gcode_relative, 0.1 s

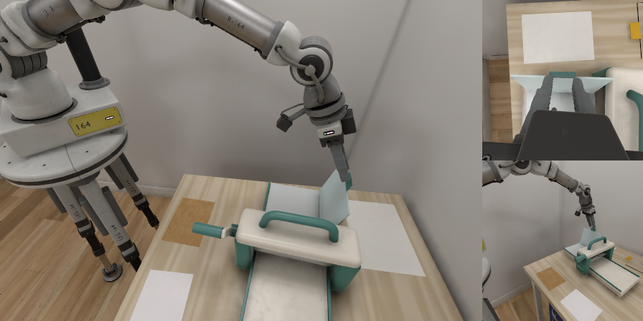R 621 478 211, 34 28 -90, 60 -80 -2, 26. Camera 782 88 550, -61 45 -65, 60 80 -1

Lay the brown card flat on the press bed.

G91 G1 X-7.5 Y-7.4 Z-2.0 A1.9 B-0.3 C-3.6 S25.0
